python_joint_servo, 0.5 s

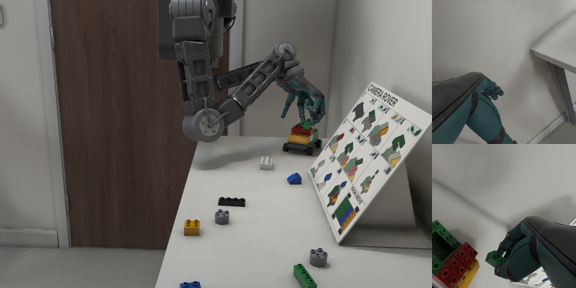R joints 5 13 -37 132 -26 -112 33, 392 -154 116, -7 -26 -96, 97 -23 -1, 12, tips 15 33 125, 24 59 126, 6 61 125, -10 41 61. L joints -27 11 -4 139 1 -74 11, 360 232 41, 1 1 -100, -100 0 -1, 96, tips 15 12 123, 21 -106 124, 4 -106 125, -13 -107 122. Torso joints 304. Base. Camera 359 -1556 449, -17 94 -29, 98 18 1
right.servo_j([0.080, 0.230, -0.639, 2.310, -0.452, -1.960, 0.576])
right.gripper.move(0.012)
right.move_thumb(0.015, 0.033, 0.125)
right.move_index(0.024, 0.059, 0.126)
right.move_middle(0.006, 0.061, 0.125)
right.move_ring(-0.010, 0.041, 0.061)
left.servo_j([-0.478, 0.190, -0.064, 2.427, 0.018, -1.290, 0.194])
left.gripper.move(0.096)
left.move_thumb(0.015, 0.012, 0.123)
left.move_index(0.021, -0.106, 0.124)
left.move_middle(0.004, -0.106, 0.125)
left.move_ring(-0.013, -0.107, 0.122)
torso.move(0.304)
base.move(0.000, 0.000, 0.000)

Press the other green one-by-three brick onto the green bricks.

right.servo_j([0.200, -0.006, -0.781, 2.052, -0.615, -2.015, 0.670])
right.gripper.move(0.000)
right.move_thumb(0.017, 0.039, 0.123)
right.move_index(0.023, 0.055, 0.124)
right.move_middle(0.006, 0.059, 0.124)
right.move_ring(-0.010, 0.041, 0.060)
left.servo_j([-0.477, 0.189, -0.065, 2.428, 0.018, -1.291, 0.194])
